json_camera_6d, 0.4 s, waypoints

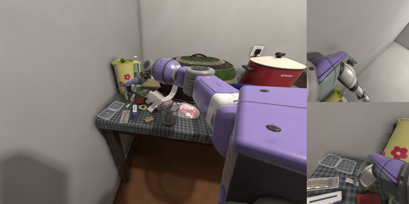R -145 -20 668, -16 96 25, -91 -24 33, 5, tips 15 33 125, 15 61 126, 6 44 74, -10 40 66. L -232 -197 77, 64 -56 52, 76 58 -30, 96, tips 15 12 123, 21 -106 124, 4 -106 125, -13 -107 122. Camera 408, 0 -82 -57
{"right": {"position": [-0.145, -0.020, 0.668], "rotation": [-0.377, 0.176, -0.909, -0.913, -0.237, 0.333], "gripper": 0.005, "thumb": [0.015, 0.033, 0.125], "index": [0.015, 0.061, 0.126], "middle": [0.006, 0.044, 0.074], "ring": [-0.010, 0.040, 0.066]}, "left": {"position": [-0.232, -0.197, 0.077], "rotation": [0.140, -0.586, -0.798, 0.756, 0.583, -0.296], "gripper": 0.096, "thumb": [0.015, 0.012, 0.123], "index": [0.021, -0.106, 0.124], "middle": [0.004, -0.106, 0.125], "ring": [-0.013, -0.107, 0.122]}}

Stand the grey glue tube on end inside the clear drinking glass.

{"right": {"position": [-0.143, 0.002, 0.684], "rotation": [-0.382, 0.179, -0.907, -0.909, -0.251, 0.333], "gripper": 0.008, "thumb": [0.015, 0.030, 0.125], "index": [0.015, 0.063, 0.126], "middle": [0.006, 0.044, 0.074], "ring": [-0.010, 0.040, 0.066]}, "left": {"position": [-0.232, -0.197, 0.077], "rotation": [0.139, -0.586, -0.798, 0.757, 0.583, -0.296], "gripper": 0.096, "thumb": [0.015, 0.012, 0.123], "index": [0.021, -0.106, 0.124], "middle": [0.004, -0.106, 0.125], "ring": [-0.013, -0.107, 0.122]}}
